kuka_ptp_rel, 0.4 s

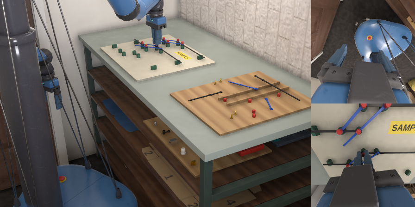R joints -18 36 57 0 -93 34, 614 -38 832, 0 0 -100, -27 -96 0, 10. L joints 0 -37 99 0 -61 0, 151 216 628, 0 0 -100, 0 -100 0, 94. Torso joints 683. Base. Camera -894 -1244 1508, 69 56 -46, 62 -79 -4

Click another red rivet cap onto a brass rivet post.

R: PTP_REL {A1 0.06, A2 0.83, A3 -3.54, A4 0.04, A5 2.57, A6 -0.06}
R: GRIP(0.4)
L: PTP_REL {A1 0.08, A2 0.26, A3 -0.12, A4 0.01, A5 -0.30, A6 -0.08}
